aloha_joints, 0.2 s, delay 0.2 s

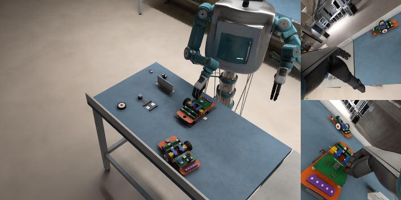R joints 11 11 -39 116 -24 -96 58, 410 -133 92, 7 -3 -100, 91 -41 8, 6, tips 14 36 124, 24 57 125, 6 58 125. L joints 47 45 -21 122 46 -105 38, 467 280 327, 0 0 -100, -100 0 0, 96, tips 15 12 123, 21 -106 124, 4 -106 125. Torso joints 430. Base. Camera 1804 127 1389, -66 -28 -69, -39 92 0
[0.824, 0.779, -0.366, 2.129, 0.806, -1.838, 0.656, 1.00, 0.015, 0.012, 0.123, 0.021, -0.106, 0.124, 0.004, -0.106, 0.125, 0.189, 0.184, -0.679, 2.022, -0.414, -1.668, 1.020, 0.06, 0.014, 0.036, 0.124, 0.024, 0.057, 0.125, 0.006, 0.058, 0.125, 0.430, 0.000, 0.000, 0.000]

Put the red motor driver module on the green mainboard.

[0.823, 0.779, -0.366, 2.128, 0.806, -1.837, 0.655, 1.00, 0.015, 0.012, 0.123, 0.021, -0.106, 0.124, 0.004, -0.106, 0.125, 0.187, 0.183, -0.678, 2.014, -0.413, -1.662, 1.022, 0.00, 0.017, 0.051, 0.119, 0.022, 0.048, 0.122, 0.006, 0.053, 0.123, 0.430, 0.000, 0.000, 0.000]
